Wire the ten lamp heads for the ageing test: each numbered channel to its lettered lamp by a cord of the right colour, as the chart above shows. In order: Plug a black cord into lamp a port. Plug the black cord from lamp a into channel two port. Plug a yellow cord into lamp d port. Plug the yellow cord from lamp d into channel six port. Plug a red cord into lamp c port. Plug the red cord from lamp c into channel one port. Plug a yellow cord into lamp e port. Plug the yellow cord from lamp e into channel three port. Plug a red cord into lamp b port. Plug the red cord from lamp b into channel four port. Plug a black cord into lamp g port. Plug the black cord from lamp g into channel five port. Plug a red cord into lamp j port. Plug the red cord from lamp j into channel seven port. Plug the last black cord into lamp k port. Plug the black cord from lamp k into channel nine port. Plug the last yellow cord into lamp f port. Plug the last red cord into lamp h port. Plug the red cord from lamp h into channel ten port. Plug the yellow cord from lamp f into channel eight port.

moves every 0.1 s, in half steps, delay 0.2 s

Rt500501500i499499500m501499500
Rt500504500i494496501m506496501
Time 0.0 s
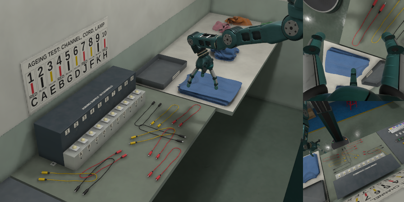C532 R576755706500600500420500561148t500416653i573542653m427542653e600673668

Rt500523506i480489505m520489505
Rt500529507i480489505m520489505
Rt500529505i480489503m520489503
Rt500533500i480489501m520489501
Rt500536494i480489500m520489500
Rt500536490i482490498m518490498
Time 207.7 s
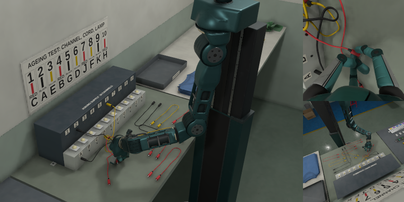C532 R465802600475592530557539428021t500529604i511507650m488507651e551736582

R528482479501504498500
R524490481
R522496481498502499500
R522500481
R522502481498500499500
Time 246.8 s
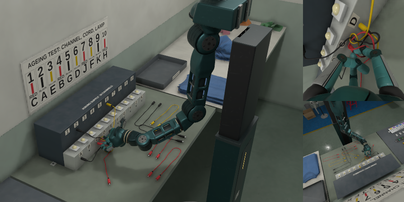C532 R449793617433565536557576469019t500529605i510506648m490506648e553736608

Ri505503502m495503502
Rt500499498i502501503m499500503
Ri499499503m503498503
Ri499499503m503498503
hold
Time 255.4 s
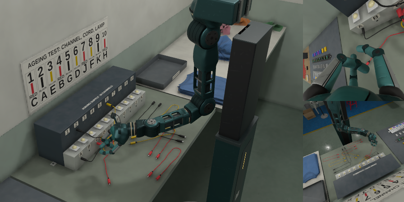C532 R451768580425567499566574513027t500529607i515509652m484509653e563730613

hold
R497500500
R488496499503492502500
R476492495508482503500
R463492489513470502500
R455496483519458502500
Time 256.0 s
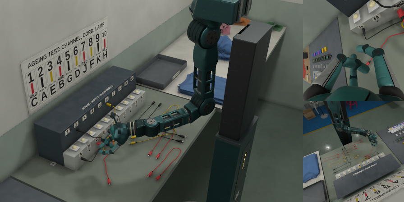C532 R450768580425566498565574515027t500530606i515509652m484509653e563730613

R456510482523450500500
R466524482524446495500
R480538483524442491500
R495552484524440485500
R511560486520438480500
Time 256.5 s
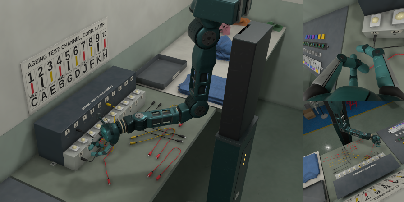C532 R440769575429568482553569549027t500530607i515509652m484509653e554730609

R526564489515436476500
R541566496512436471500
R553562500507438468500
R561552506502444464500
R561538509498452466500
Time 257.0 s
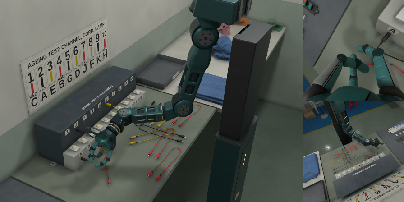C532 R445785572457582462527551582027t500529607i515509652m485509653e538729609

R547522508498466473500
R534512505498478483500
R519506502498488489500
hold
hold
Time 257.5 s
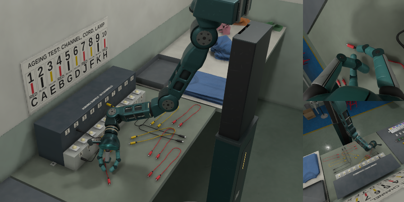C532 R458794573493588453507548588027t500529607i515509652m485509653e524724611

hold
hold
R500512493
R500524483
R500532477
R498532479
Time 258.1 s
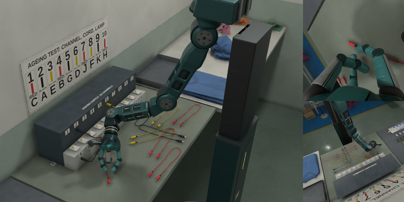C532 R460796572497588452506548588027t500530606i515509652m485509653e521723611

R498532486
R498526493
R500514497
Ri501501501
Ri502501502m498501501
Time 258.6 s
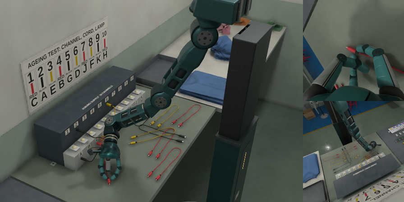C532 R459802568497588452506548587026t500530607i515508652m485509652e515720610

Ri503502503m497502502
Ri492495500m508496500
Ri483490490m516491490
R501510498i485491490m516491490
Ri490495493m509495494
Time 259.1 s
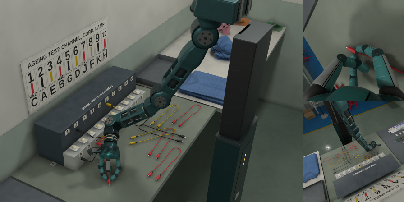C532 R459802569496588452506548587022t500529607i512507652m488507652e515720610

Ri492496495
Ri492496495
Rt500500498i492497495m507495496
Ri492496495
hold
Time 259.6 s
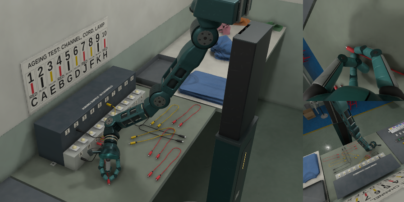C532 R459803569496588452506548588018t500529607i510506650m490506650e514720610

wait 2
R501500498
R501498498
hold
R500498500t500500502
Ri492496495m507496497
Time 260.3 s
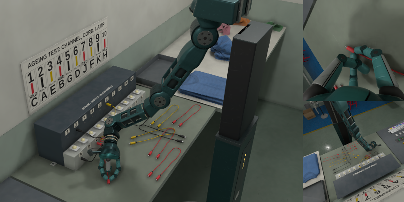C532 R459803568497588452506548588018t500529605i509505649m490506650e515720610

Rt500500499i490495494m508496496
Ri489494494m511494494
Ri485491488m515491488
hold
hold
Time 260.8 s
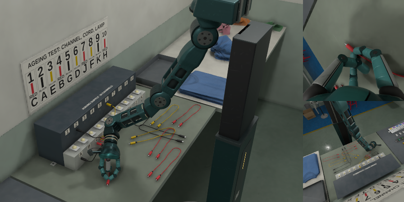C532 R459803568497588452506548588014t500529605i507504648m493504649e515720610

Rt500500501
Rt500500502
hold
hold
hold
hold
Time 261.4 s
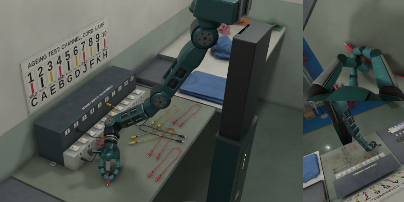C532 R459803568497588452506548588014t500529606i507504648m493504649e515720610

R502484501500500503500
R502468501500502507500
R504460501498510513500
R503460502497518518500
R505456504494532521500
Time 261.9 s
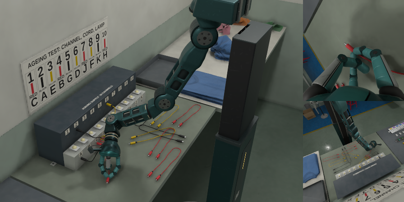C532 R459799569493588452506548587014t500529606i507504648m493504649e520723610

R501452506492544524500
R502450507486556525500
R498446509482564524500
R497442510478570519500
R492440514478570513500
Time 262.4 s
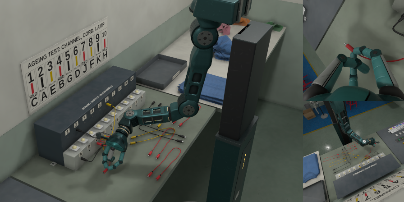C532 R458785570456578456529559575014t500529606i507504648m493504648e552730609

R487444518475568506500
R476448522473566502500
R464458528472568497500
R452464534473568490500
R441470538474568485500
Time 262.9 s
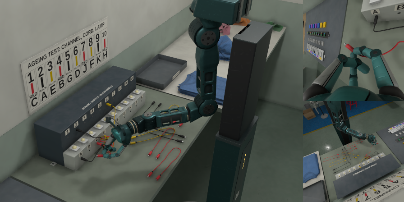C532 R454772575432568472558572538014t500529606i507504648m493504648e566730611

R434474541472568481500
R431478541470566477500
R433480542471566476500
R434484541472560474500
R435488539476552475500
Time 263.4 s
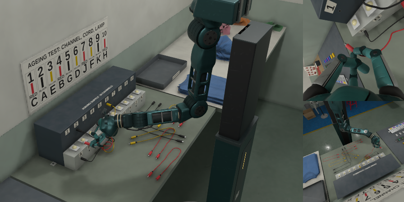C532 R439765585434575494574563479014t500529606i507504648m493504648e554730609

R441494535484534481500
R454500528493518490500
R474504518
R490500507
R498498503
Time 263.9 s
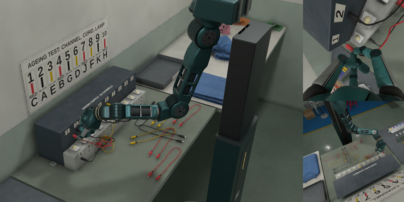C532 R425764594447584501571546447014t500529606i507504648m493504648e533727602

hold
hold
hold
R492504504496500495500
R484508508494498491500
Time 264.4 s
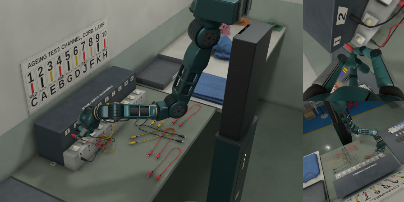C532 R424764594446584501571546447014t500529606i507504648m493504648e531727602

R483516510494498491500
R488522506
R491518506
R489506504
R491498506
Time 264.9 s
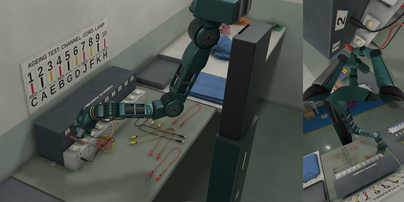C532 R421768596451587498574540446014t500529606i507504648m493504648e527726602

R491498506
hold
hold
hold
hold
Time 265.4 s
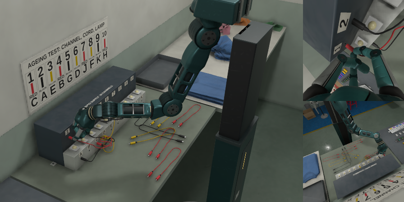C532 R420768597451587498574540446014t500529606i507504648m493504648e525725603

R498500503507504510500
R502500501512508521500
R504500501517510530500
R506500499519510534500
R507500498519510534500
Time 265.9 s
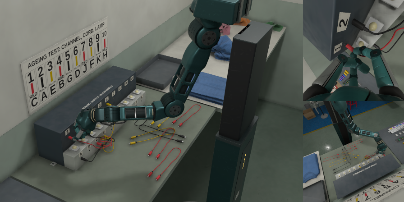C532 R420768597443582504568550446014t500529606i507504648m493504648e528726602

R505500496517510533500
R498498499514508525500
R490496503506504515500
R484496508
R480496513
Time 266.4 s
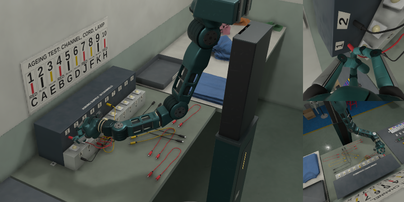C532 R420768597425563520548572451014t500529606i507504648m493504648e531727600

R480498513
R484498511
R495500504
R507500500502502501500
R510500497
